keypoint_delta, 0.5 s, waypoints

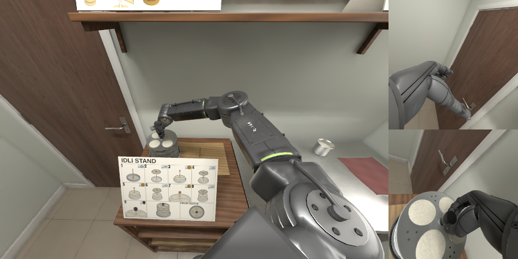R -188 496 545, 2 100 -1, -64 2 77, 24, tips 11 19 104, 20 57 106, 5 56 105, -8 34 51, -18 33 46. L -376 83 191, 4 40 92, 100 3 -6, 81, tips 13 10 103, 18 -89 104, 3 -89 105, -11 -90 102, -24 -88 86. Base. Head -35 40. Camera 1605, 0 65 76, 100 0 0

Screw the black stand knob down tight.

R501499496457500510534498499t501505499i500497499m500498499r500500498l500501498 L500499499 B500500500
